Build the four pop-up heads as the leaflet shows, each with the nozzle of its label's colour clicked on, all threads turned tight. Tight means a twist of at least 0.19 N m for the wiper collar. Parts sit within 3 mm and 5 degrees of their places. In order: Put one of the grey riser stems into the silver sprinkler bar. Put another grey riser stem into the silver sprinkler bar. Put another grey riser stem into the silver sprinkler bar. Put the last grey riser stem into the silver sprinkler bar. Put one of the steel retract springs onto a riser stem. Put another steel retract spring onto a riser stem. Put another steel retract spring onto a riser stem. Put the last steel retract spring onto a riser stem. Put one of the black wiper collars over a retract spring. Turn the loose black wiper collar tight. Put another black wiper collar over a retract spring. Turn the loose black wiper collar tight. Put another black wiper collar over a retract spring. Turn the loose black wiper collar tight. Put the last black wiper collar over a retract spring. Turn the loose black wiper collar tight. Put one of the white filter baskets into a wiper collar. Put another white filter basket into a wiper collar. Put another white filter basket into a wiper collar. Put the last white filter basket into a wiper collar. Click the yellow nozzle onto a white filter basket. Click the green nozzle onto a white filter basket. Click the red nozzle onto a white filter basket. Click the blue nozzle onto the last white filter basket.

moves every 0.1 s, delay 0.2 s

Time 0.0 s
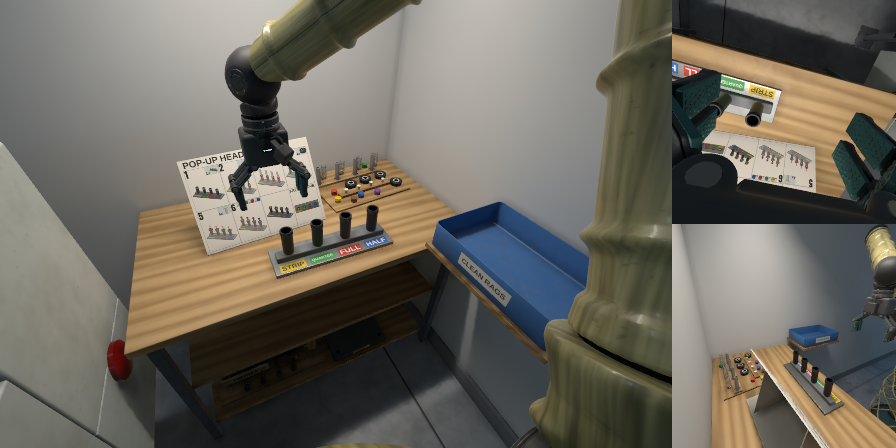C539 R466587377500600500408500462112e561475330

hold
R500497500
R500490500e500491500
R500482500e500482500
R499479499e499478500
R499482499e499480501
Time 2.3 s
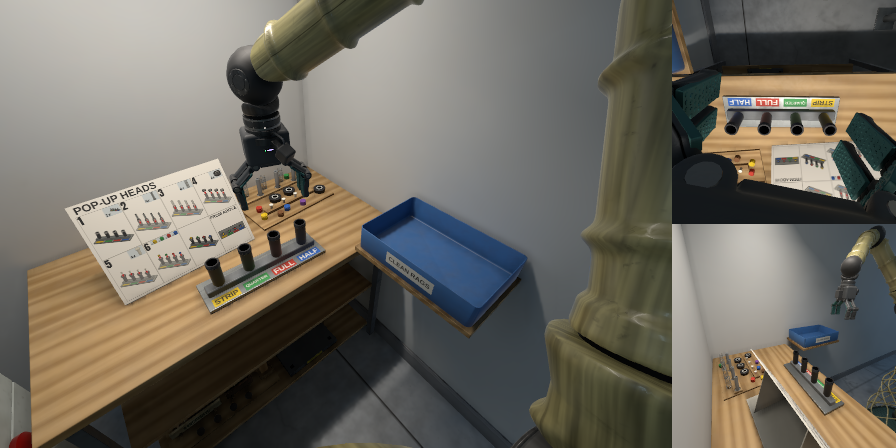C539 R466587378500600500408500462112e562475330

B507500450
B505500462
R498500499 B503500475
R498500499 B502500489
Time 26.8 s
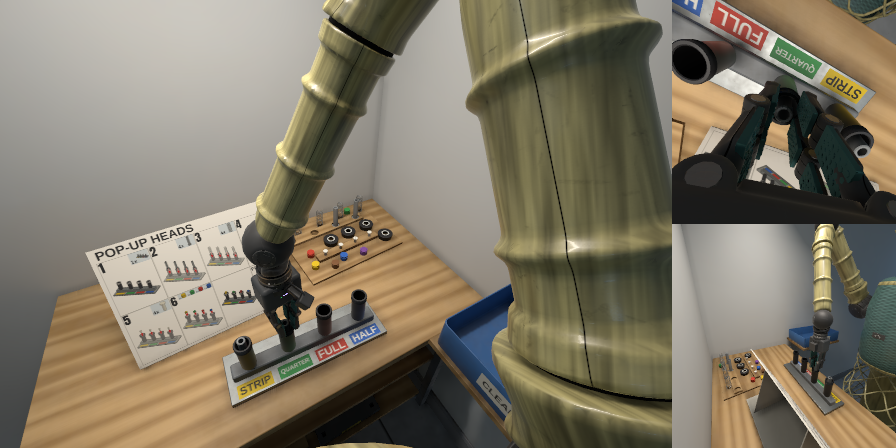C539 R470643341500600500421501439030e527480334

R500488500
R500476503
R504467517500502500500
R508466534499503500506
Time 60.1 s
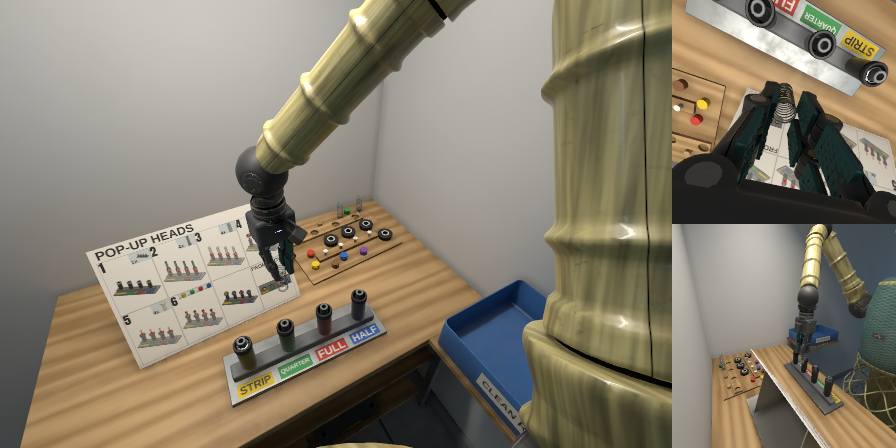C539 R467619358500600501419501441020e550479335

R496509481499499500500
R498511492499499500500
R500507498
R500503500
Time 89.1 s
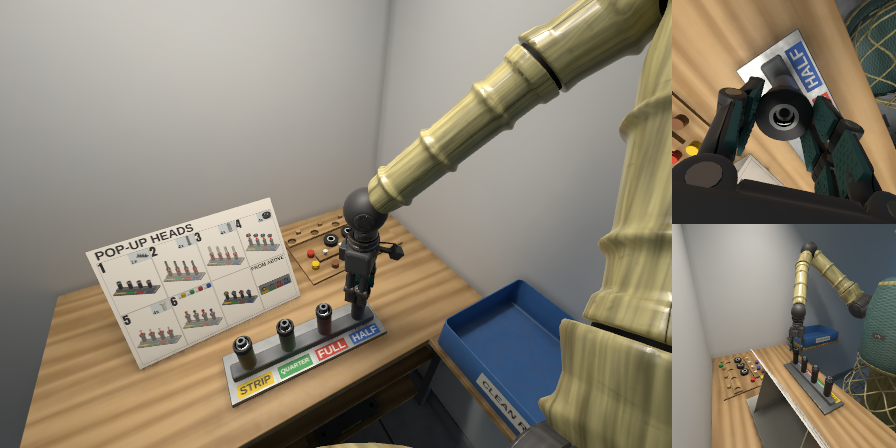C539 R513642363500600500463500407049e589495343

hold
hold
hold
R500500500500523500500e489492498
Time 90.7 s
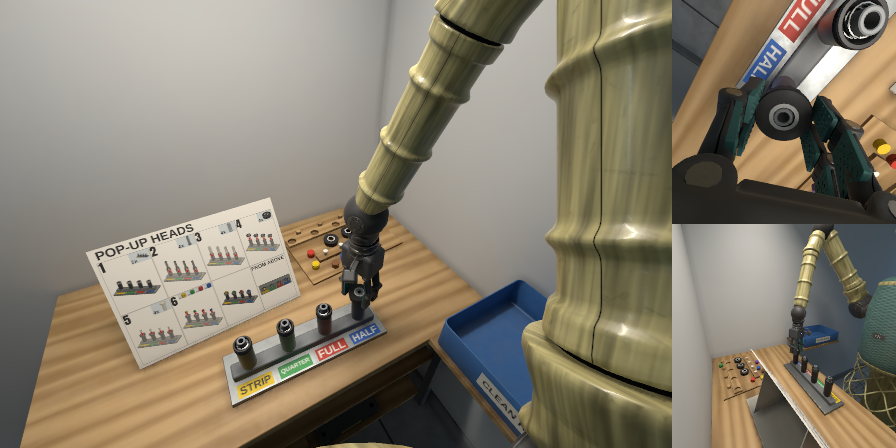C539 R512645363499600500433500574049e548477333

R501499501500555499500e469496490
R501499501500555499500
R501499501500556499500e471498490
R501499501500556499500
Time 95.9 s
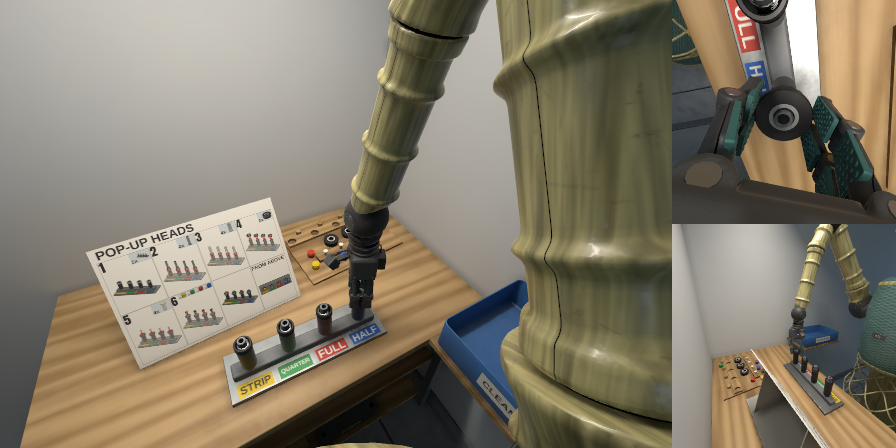C539 R512645363499600500499500600050e531474328

R501499501500555499500
R502498501500546500500e468502489
R502498501500535499500e464503488
R501498501500520499500e477502492
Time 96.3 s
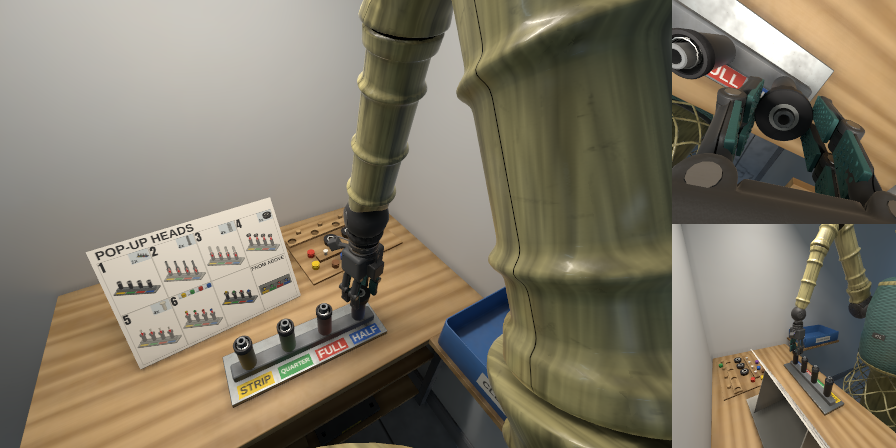C539 R512645363500600500580500560050e519474324

hold
hold
R500500500500500500500
hold
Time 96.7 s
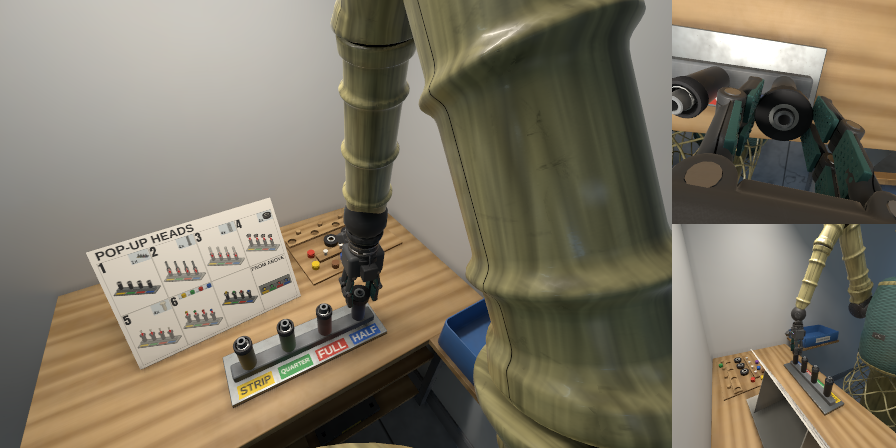C539 R512646363499600500595501530050e511476322

hold
hold
R500500500500500500512
hold
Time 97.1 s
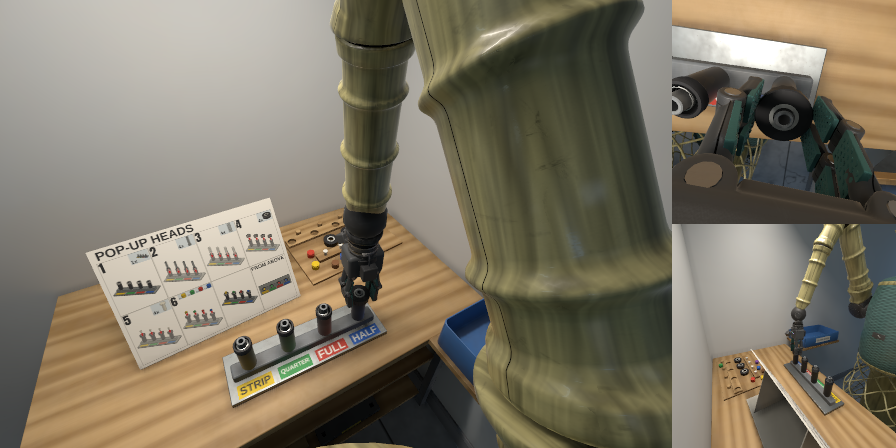C539 R512646363499600500595501530050e511476322

hold
hold
R500500499500498500500
R500499500500481500500
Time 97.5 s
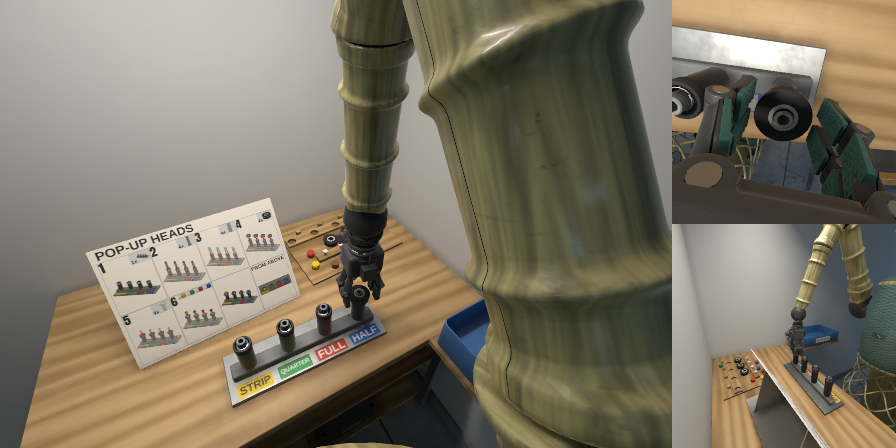C539 R512646363499600500595501530062e511476322

R501498501500459500500
R501499501500447500500
R500500500500444500500e526498508
R499500500500444500500
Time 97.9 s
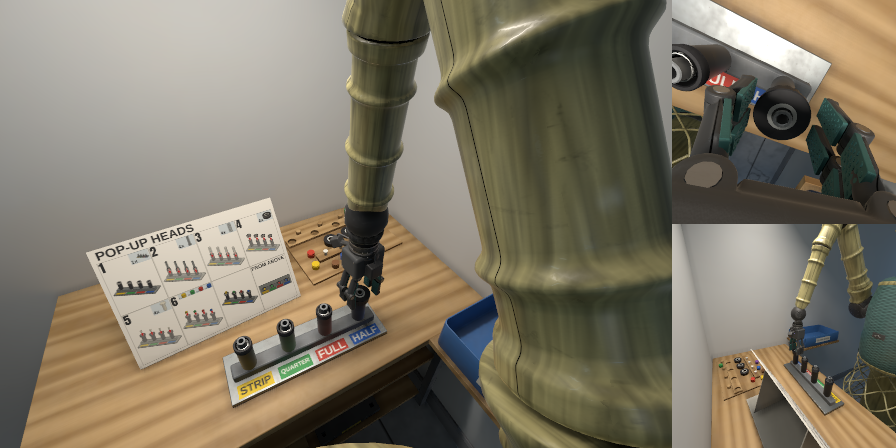C539 R513645363500600500576501565062e515475323

R499499500500445500500e526499508
R499499500500445500500
R500500500500445500500e527501509
R500500499500445500500
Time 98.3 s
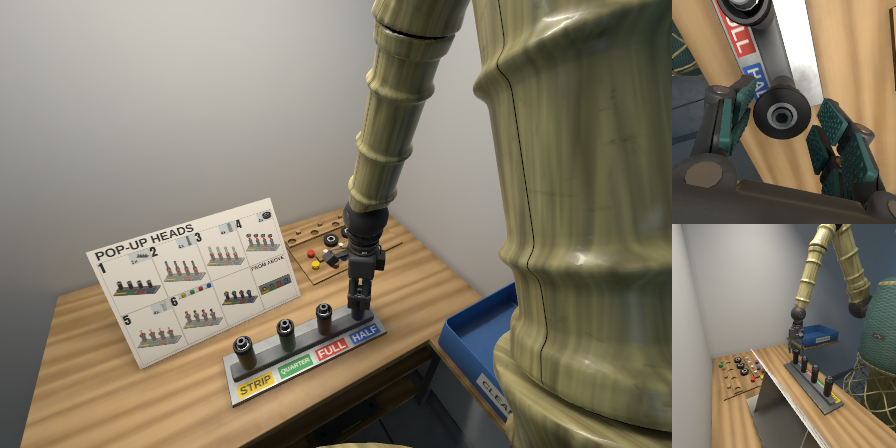C539 R512645363500600500502500600062e526474326

R500500499500445500500
R499500499500444500500e531504510
R499500500500444500500
R500500500500445500500
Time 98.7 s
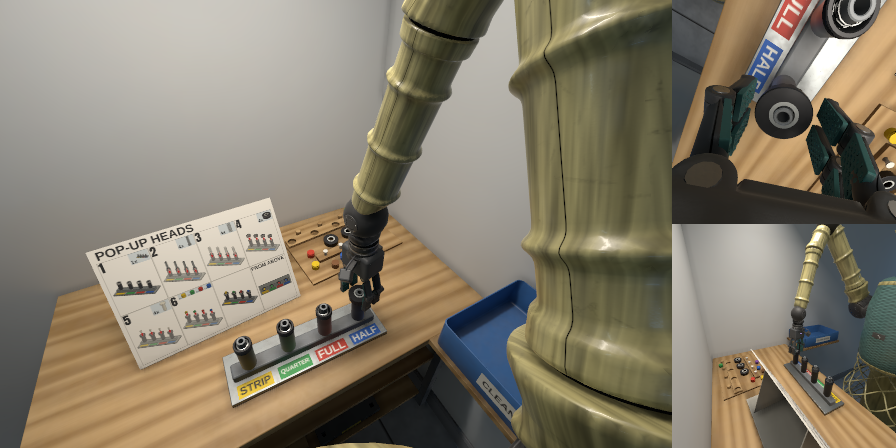C539 R512645363500600500426500568062e537475330

R500500500500445500500e539510512
R500500499500445500500
R500500500500445500500e545516513
R500500499500445500500
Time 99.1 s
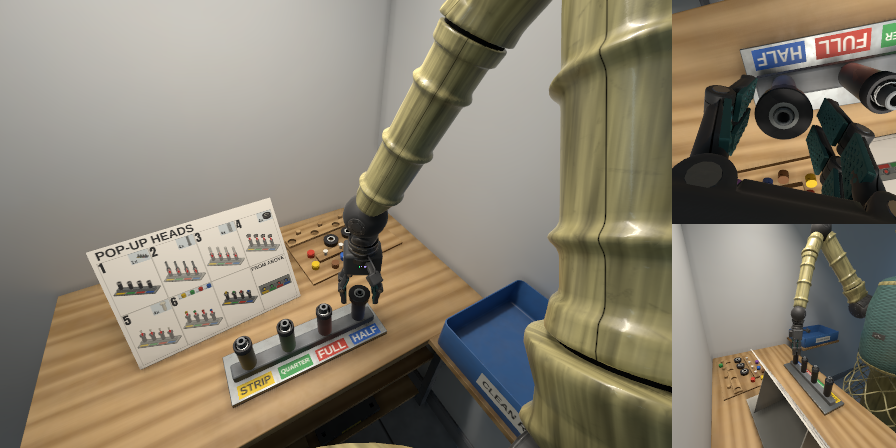C539 R512645363500600500400500490062e553478335

R500500499500445500500e545521514
R500500499500453500500
R499500500500463500478
R499500500500478500500e516511504
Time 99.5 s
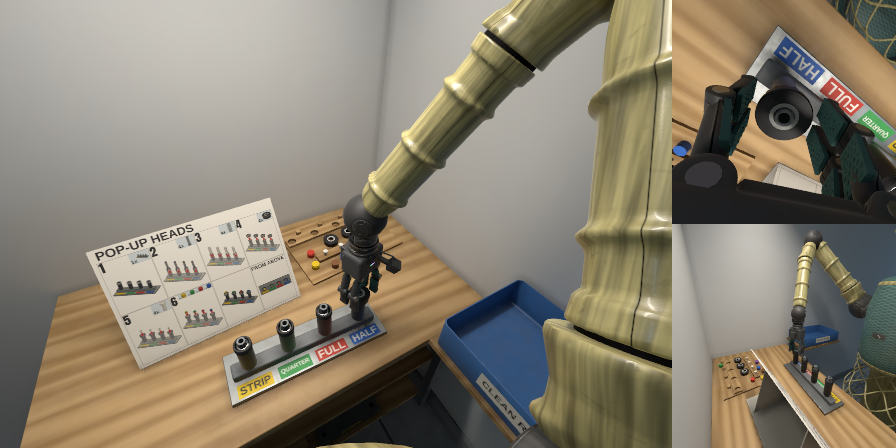C539 R512645363500600500439500420062e572486340

hold
hold
R500500500500502500500
R500500500500519500500
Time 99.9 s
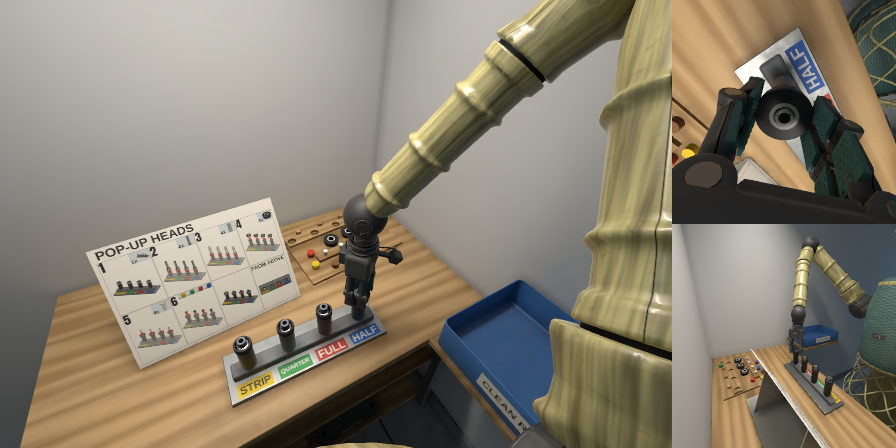C539 R512645363500600500463500407049e580491343

R500500500500541500500e469483492
R500500500500554499500e460479489
R500500500500557499500
R500500500500556499500
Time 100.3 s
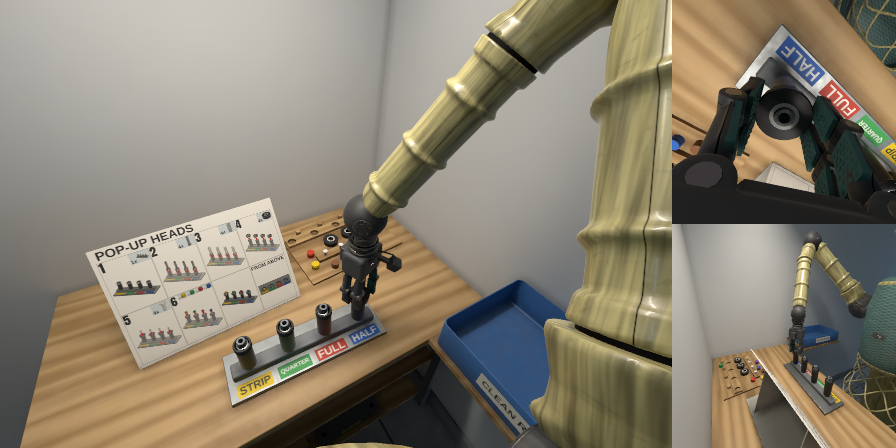C539 R512645363500600500438500422049e574487341

R500500500500555499500e455484487
R500499500500556499500
R500499500500556499500
R500499501500556499500e463492489
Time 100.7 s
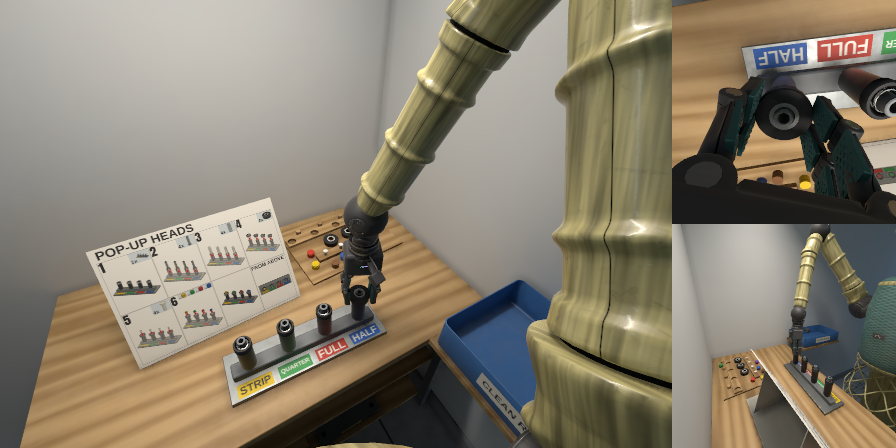C539 R512645363500600500400500505049e555479336

R500499501500555499500
R500499501500555499500
R500499501500556499500e469496490
R500499501500556499500
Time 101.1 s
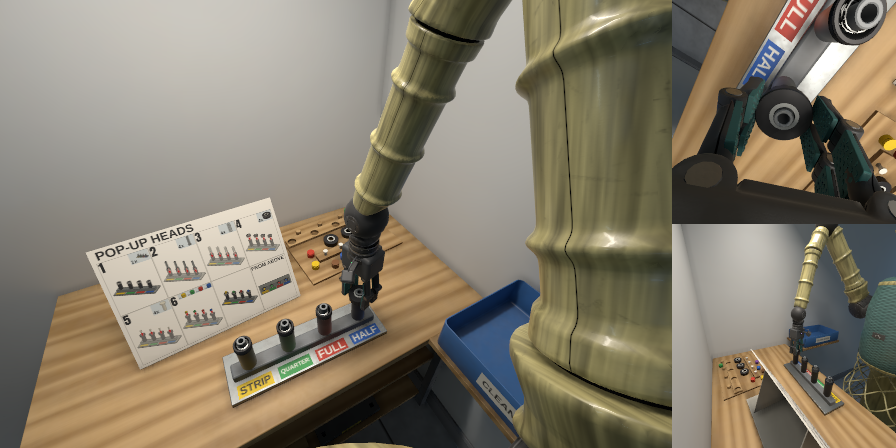C539 R512646363499600500437500578049e540476331

R500499501500555499500
R500499502500555499500
R500499502500556499500e474500492
R500499502500556500500
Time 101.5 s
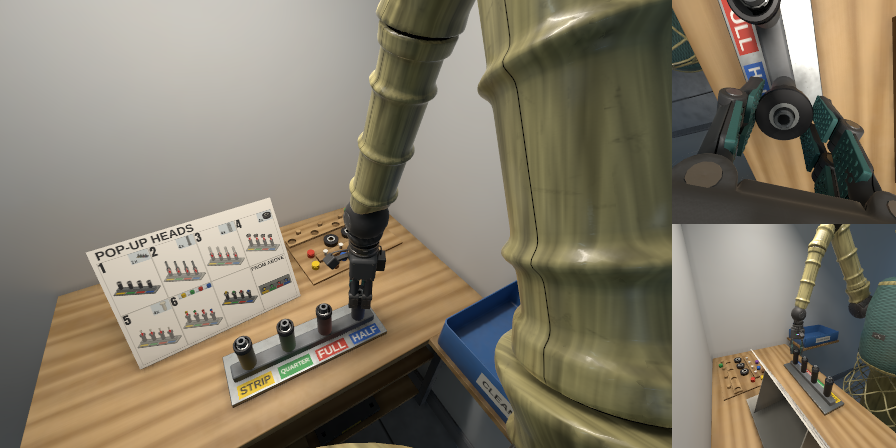C539 R512646363499600500516500599049e527475327

R500499502500555500500
R501499502500547500500
R501498502500537500513e474503490
R501498502500522500500
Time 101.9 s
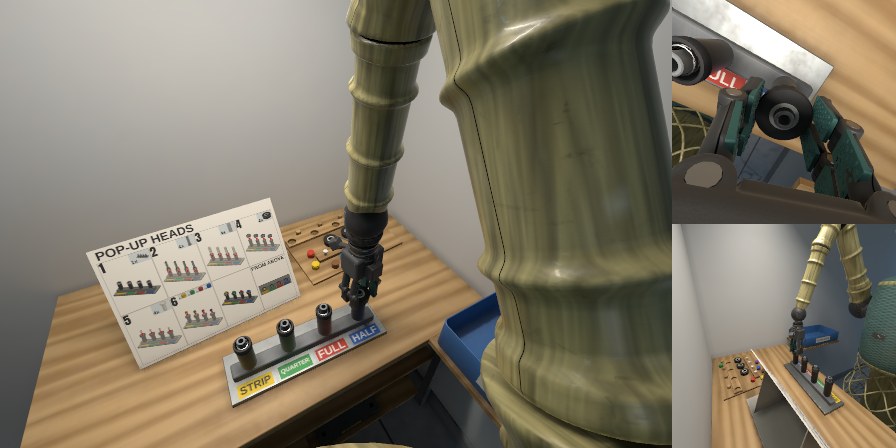C539 R512646363500600500584501555049e516475324

hold
R500500499500501500500
R500501499500498499500
R499501499500481499500
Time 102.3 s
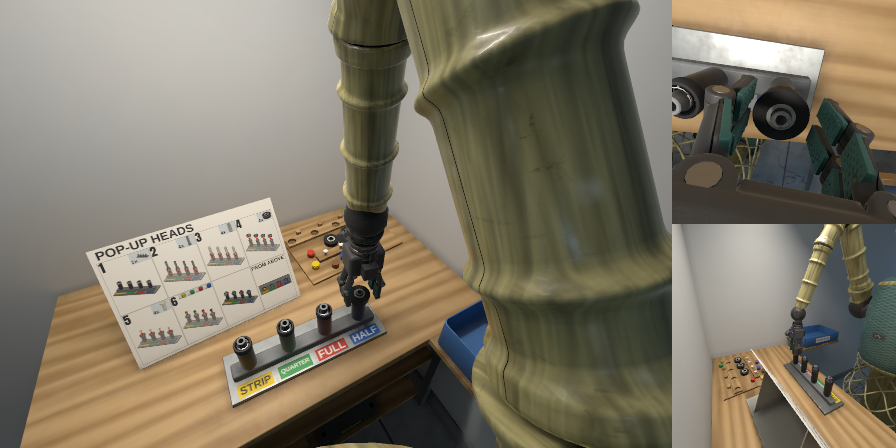C539 R512645363499600500595501530062e509476321

R499500500500459500500
R500500500500447500500
R501500500500444500500
R499500499499444500500e529498510
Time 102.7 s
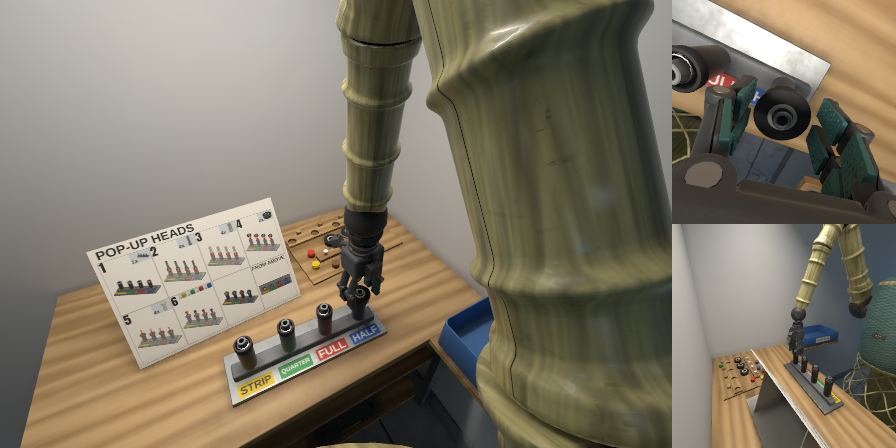C539 R513646363500600500576500565062e513475322

R499499500499445500500
R500500500500445500500
R500500500500445500500
R499499499500445500500e528501509
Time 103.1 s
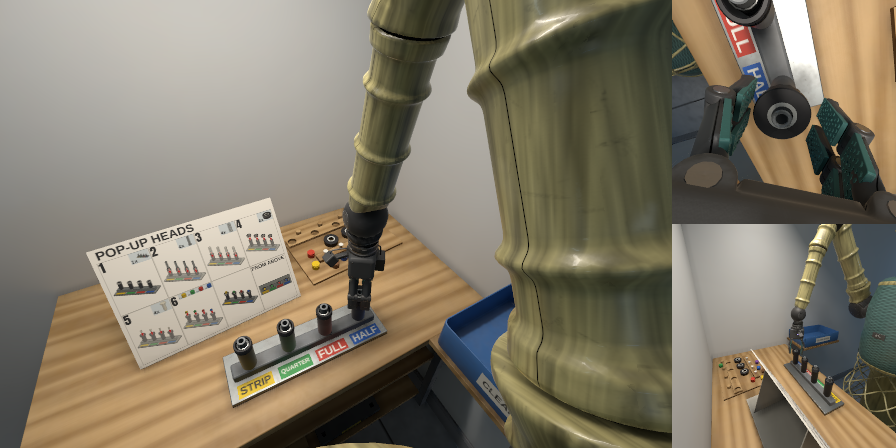C539 R512646363500600500501500600062e524475326

R499499500500444500500
R500500500500444500500
R500501499499445500500
R500500499499445500500e535507511
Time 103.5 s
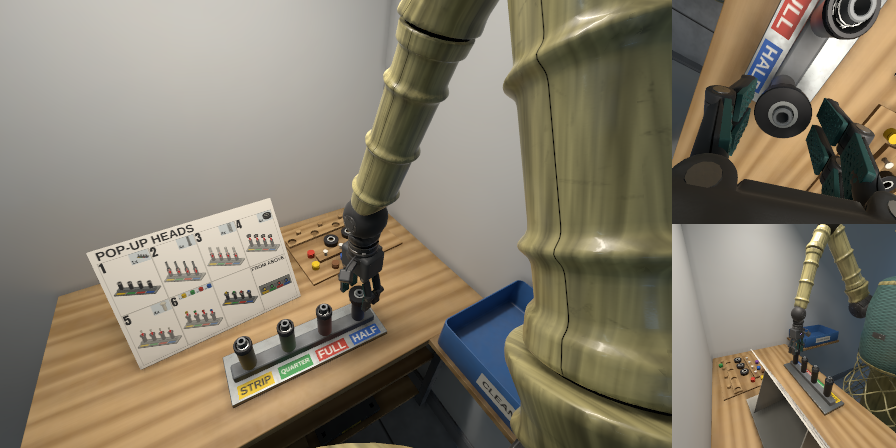C539 R512646363500600500426500567062e536475330

R500500500500445500500e539509511
R500500500500445500500
R499500499500445500500
R499500499500445500500e544516513
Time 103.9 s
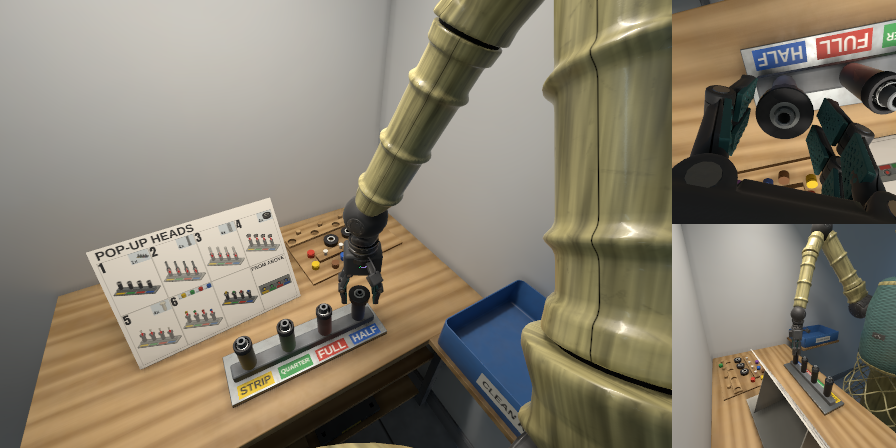C539 R512646363500600500400500490062e550478334

R500500499500445500500
R500500500500453501500
R500500500500463500478e530516509
R499500500500478500500
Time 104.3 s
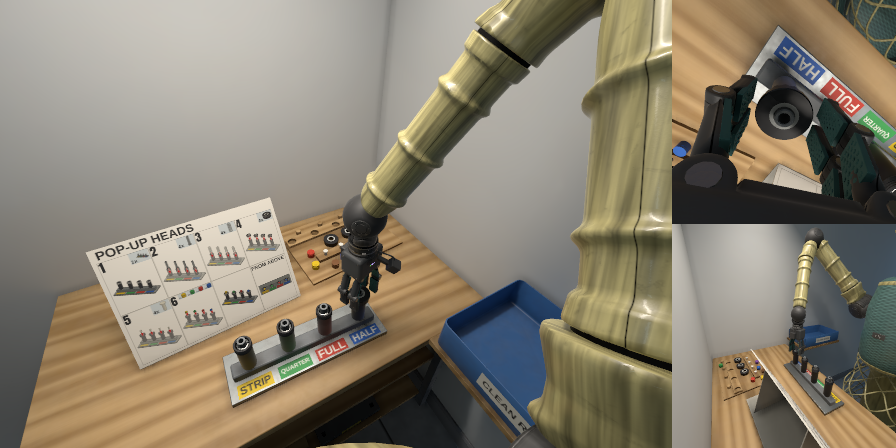C539 R512645363500600500440500420062e569485340

hold
hold
hold
R500500500
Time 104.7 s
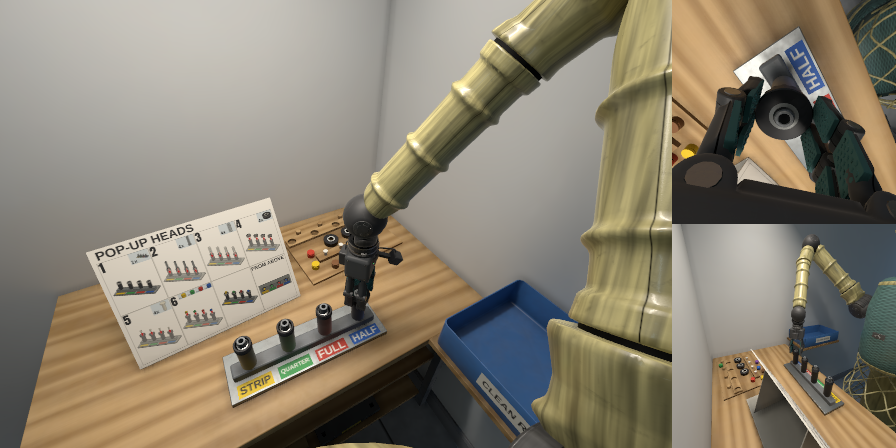C539 R512646363500600500463500407050e578490343

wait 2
R500500500500524500500
R500500500500549500500
R500500500500558499500e453478487
R500500500500559499500
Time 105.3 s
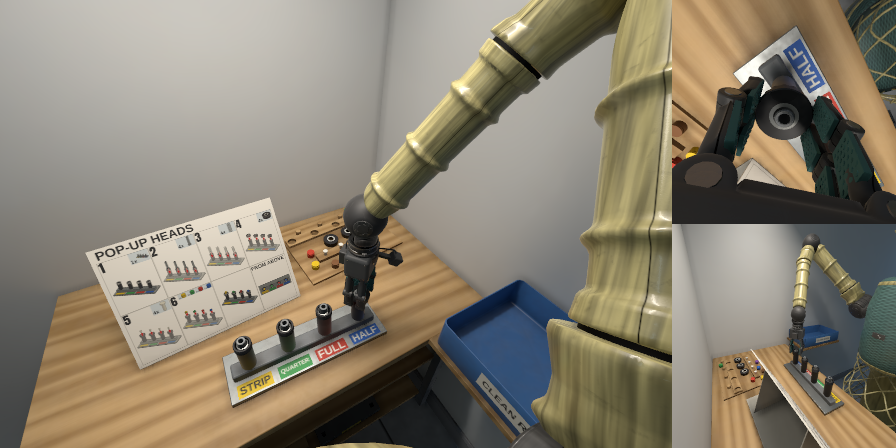C539 R512646363499600500451500413050e574488341

R500500500500559499500
R500500501500559499500e456487488
R500499501500558499500
R500499501500558499500
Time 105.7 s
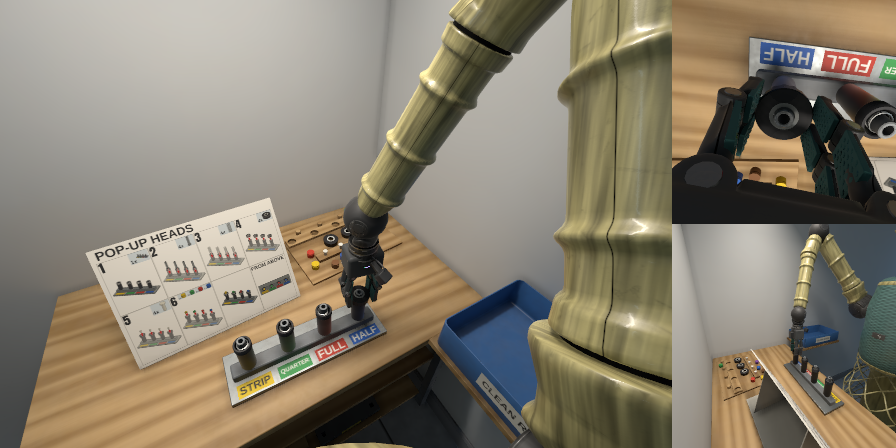C539 R512646363500600500402500482050e554479336

R500499501500558499500
R500499501500558499500
R500499501500558499500
R500499501500559499500e470498490
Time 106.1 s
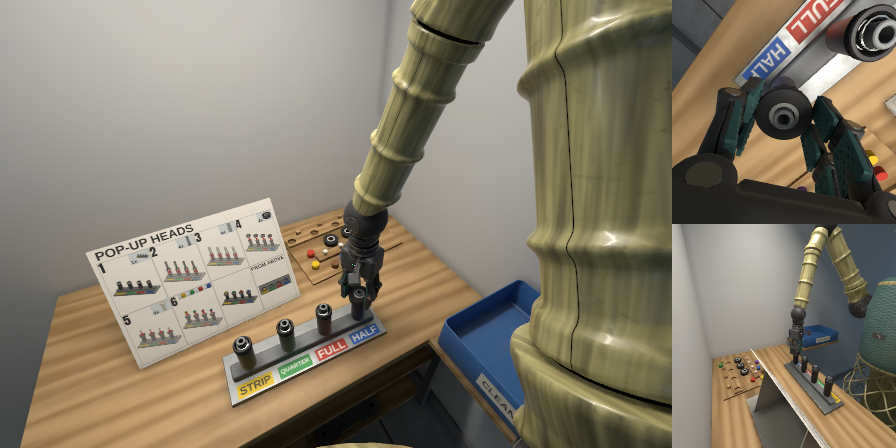C539 R512646363499600500423500564050e539476331

R500499501500559499500
R500499501500555499500
R500499502500542499500
R500499502500528499500
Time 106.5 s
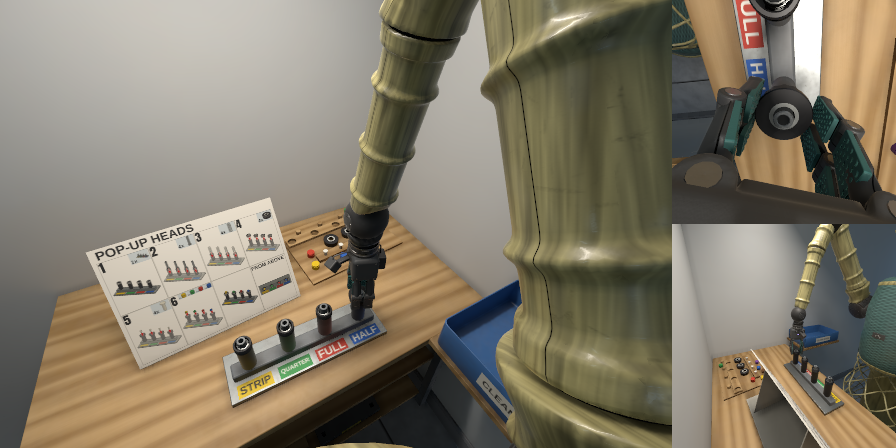C539 R512646363499600500501500600050e527475327

R500499502500521499500e491500497
R500499502500520500500
R500499502500519500500
R500499502500519500500
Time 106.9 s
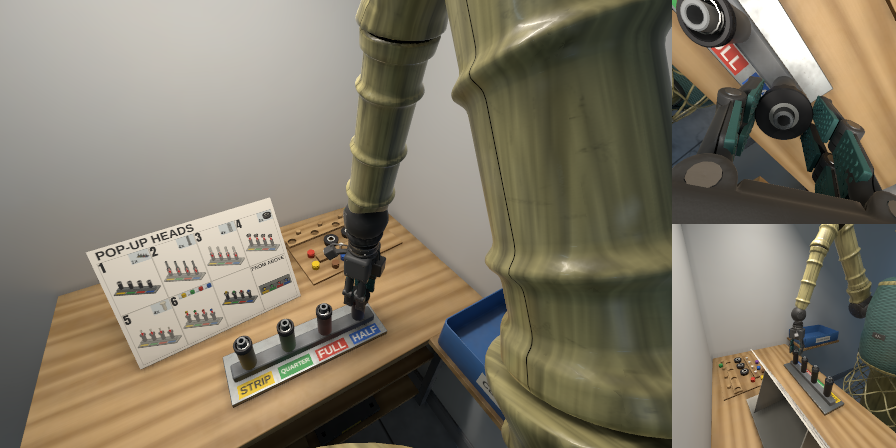C539 R512646363500600500549500587050e520475325

R500499502500520500500
R500499502500520500500
R500499502500515500500
R500499502500510500500
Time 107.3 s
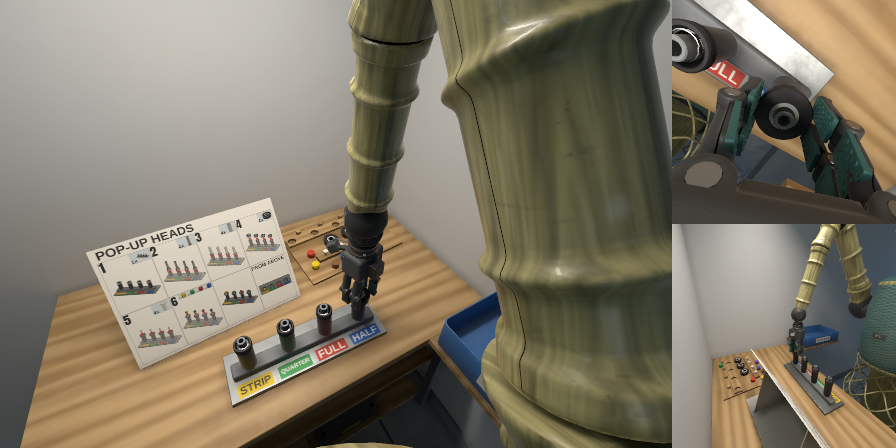C539 R512646363500600500572500569050e516475324

R500500500500496500500
hold
hold
hold
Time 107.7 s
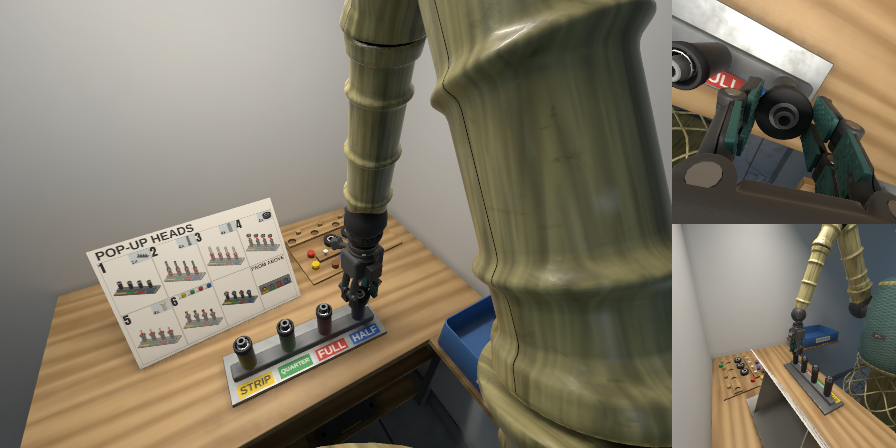C539 R512646363500600500580500560050e514476324

hold
R500500500500502500500
R500500500500506500514
R500500500500506500500
hold
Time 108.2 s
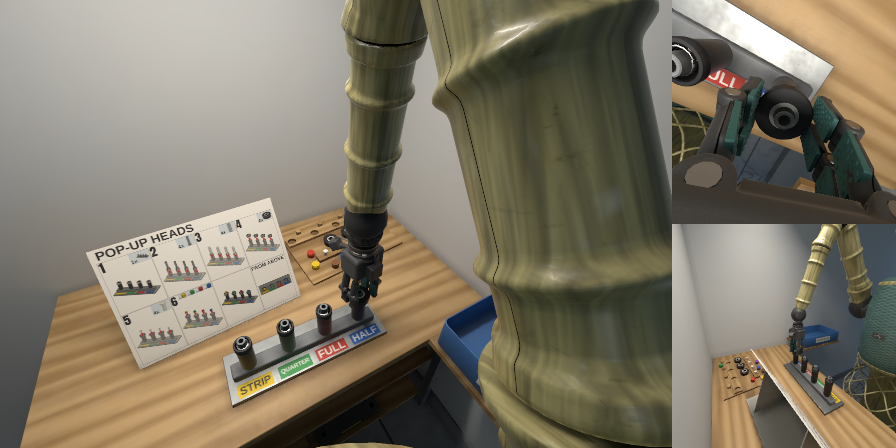C539 R512646363500600500579500561050e514475323

hold
R500498500
R499489500
R500478502500498500500
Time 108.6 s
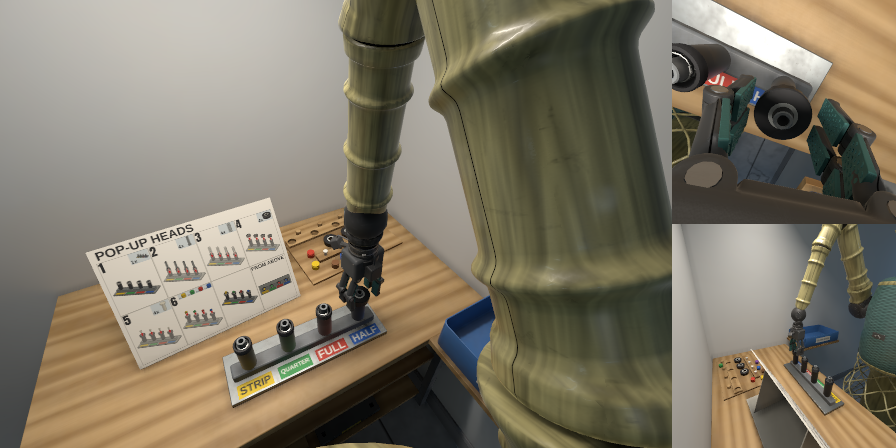C539 R512646363500600500582500557064e514476323

R502469515500490500500
R504469531500482500500e515489489
R506487548500476500500e522503515
R508507560500471500500e525517539
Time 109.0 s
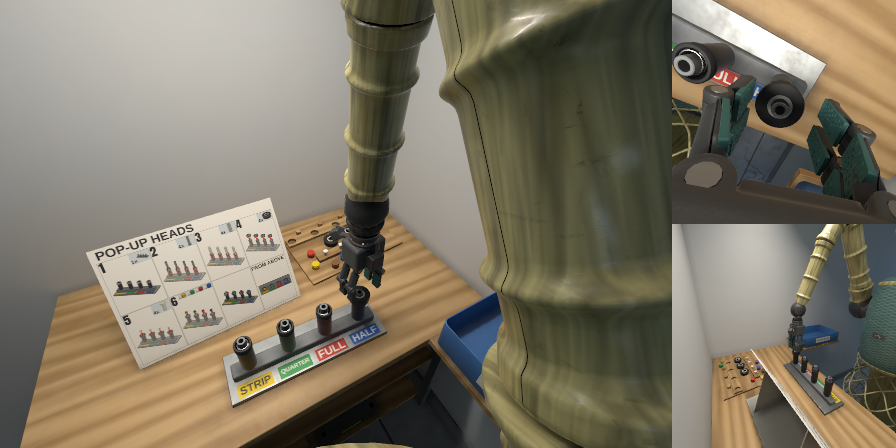C539 R513638366500600500578500562064e515471317

R509517565500467500500e527526549
R509518564500465500500e529528548
R509517562500464499500e532531546
R508517563501463500500e534533543
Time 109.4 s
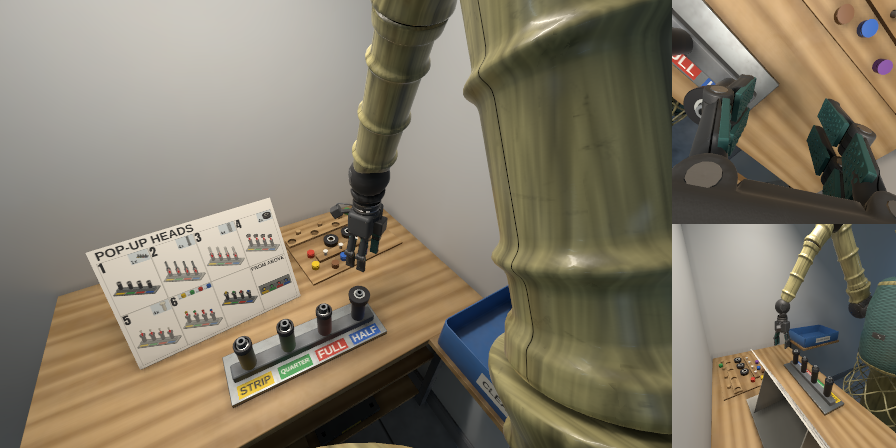C539 R515637389500600499546501589064e525476329

R508518564501462500500e535536541
R509518564501462500500e534539540
R508517563501462500500e533542538
R508517563501464500500
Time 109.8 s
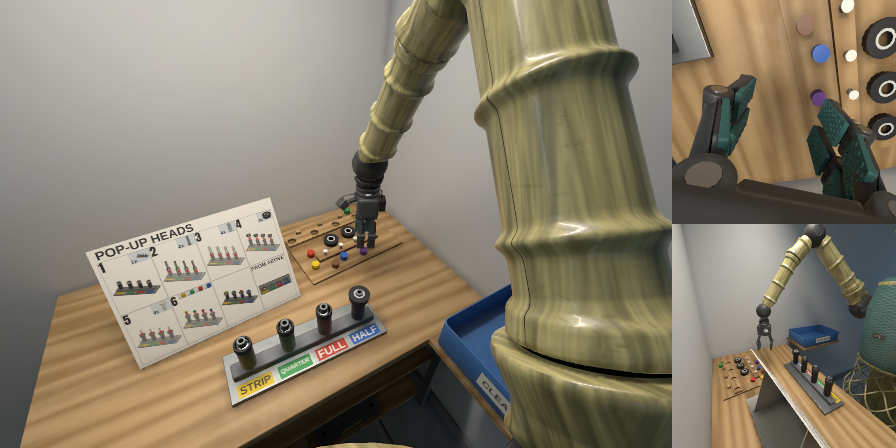C539 R519643413500600499500501600064e539491348

R508517564501466500500
R508518563501468501500
R507521556501473501500
R506523547501479500500
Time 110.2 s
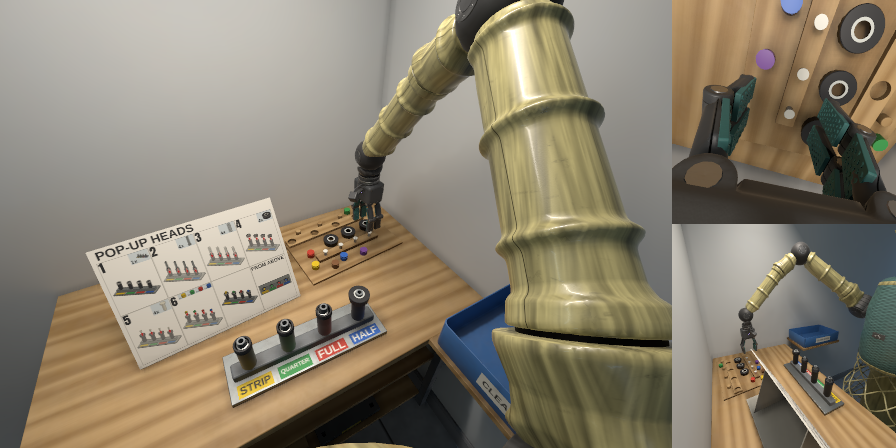C539 R522650441501600499448501585064e552510364

R502523528501487500500
R500520510501494500500e503522509
R499512501
hold
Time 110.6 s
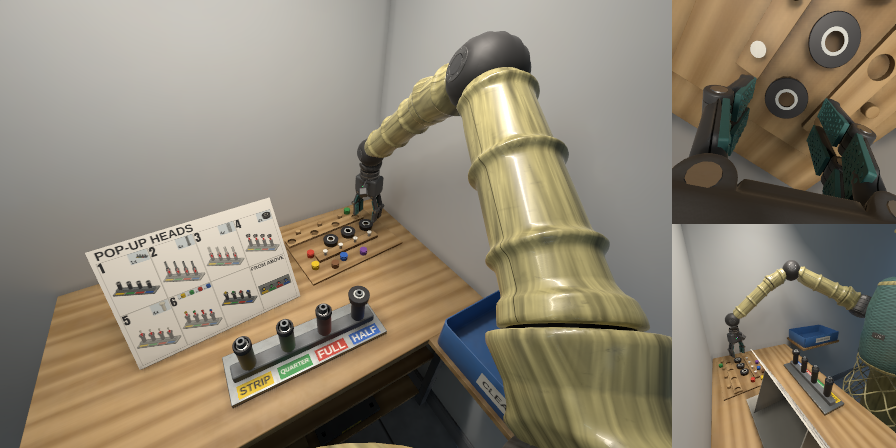C539 R525659463501600499421501561064e556530374

hold
R498499499501499500500
hold
R500499499500500500500
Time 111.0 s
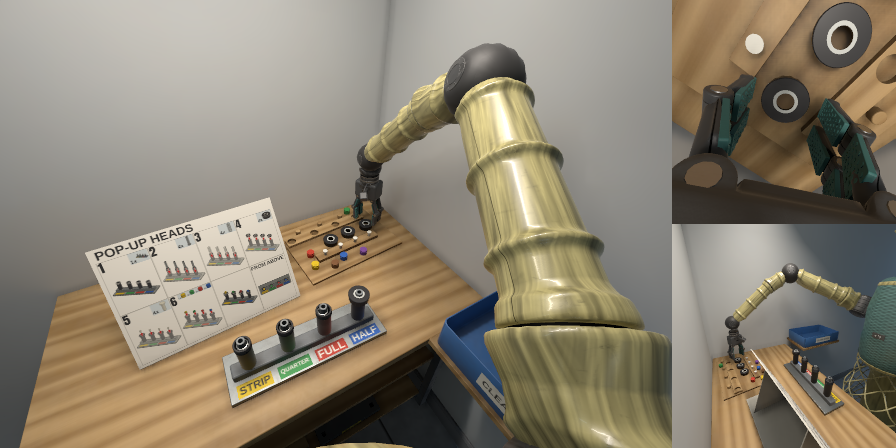C539 R525664464500600500419501558064e557533375

R500501499
R499505499
R499510499
R499512499
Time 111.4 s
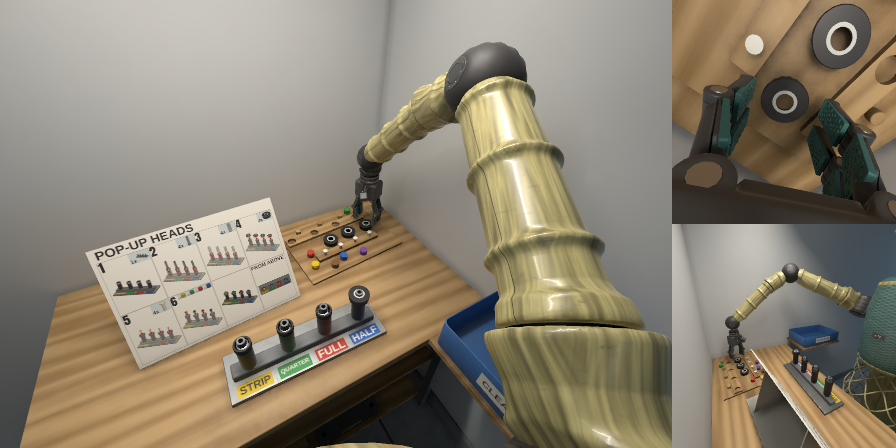C539 R525664464500600500418500558064e557532375

R499512499
R499509500
R500504500500500500476
hold
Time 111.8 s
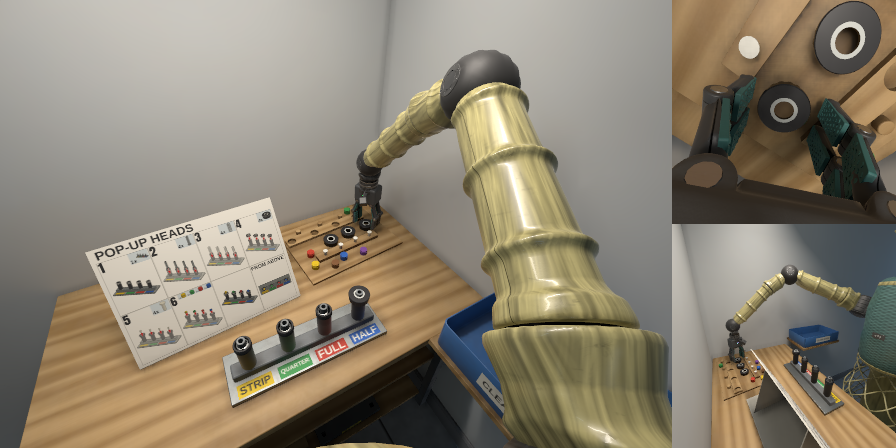C539 R525669464500600500418500558064e556535376

R500499499
hold
R499499500
R499489500
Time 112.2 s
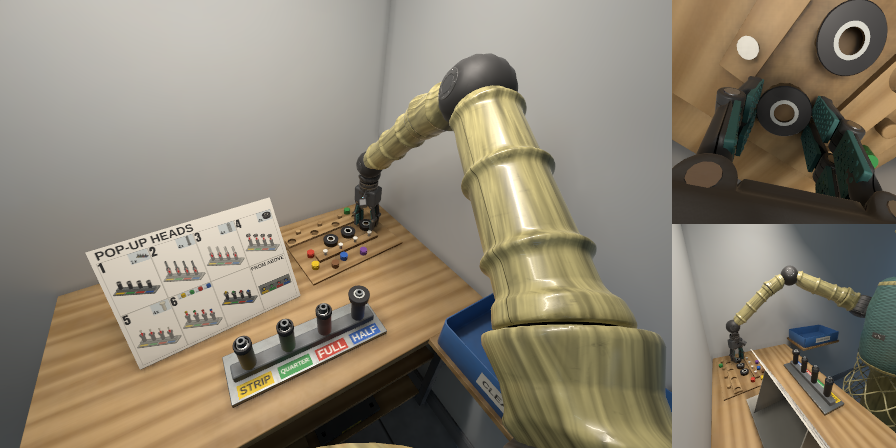C539 R525670464500600500418500558050e555536376

R499476498500498500500
R497460490500489500500
R493453478500478500500e519462482
R487461460500469500500
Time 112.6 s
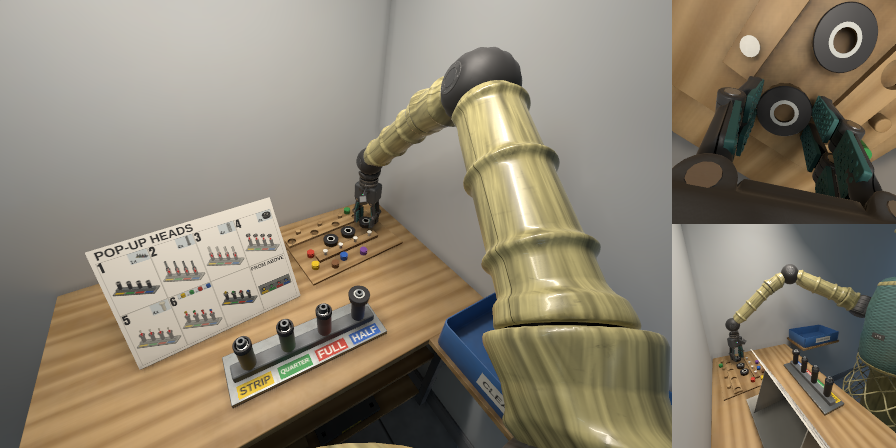C539 R525665464500600500418500557050e556533375

R483476445499462500500
R481486438499456500500
R480487436498453500500e525475480
R480488436498450500500e527481482
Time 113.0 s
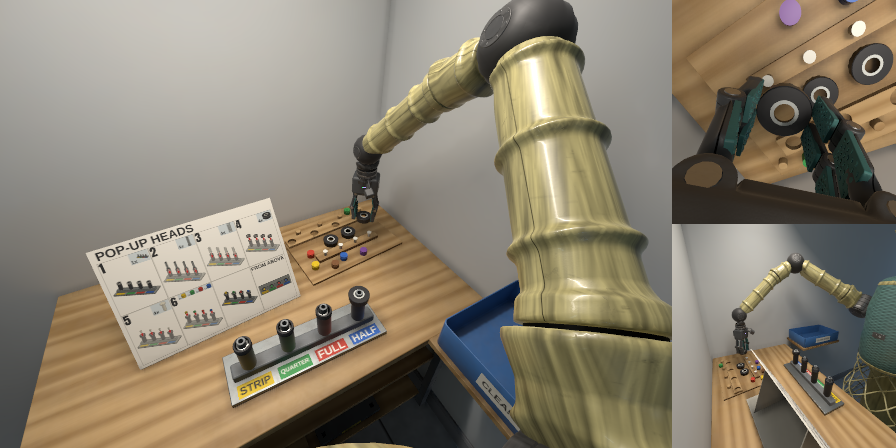C539 R520650448500600501401500517050e564516366

R480488436499448500500e527485483
R479489436499446500500e525488485
R479489436499445500500e524492487
R480488437499446500500e522494488
